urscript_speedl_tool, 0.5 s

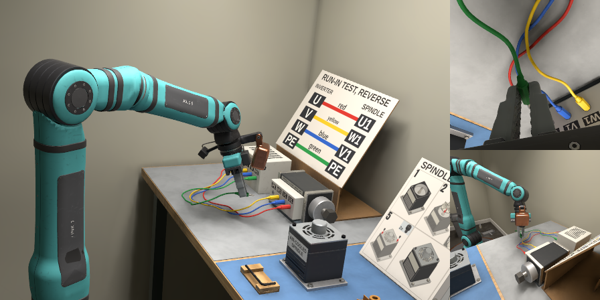R 105 651 1621, 34 94 -5, 10 1 100, 11. Camera 1538, 3 31 95, 100 -8 0

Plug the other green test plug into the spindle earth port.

speedl(in_tool([-0.036, 0.127, 0.071, -0.26, 0.00, -0.73]), a=5)
rq_move(255)
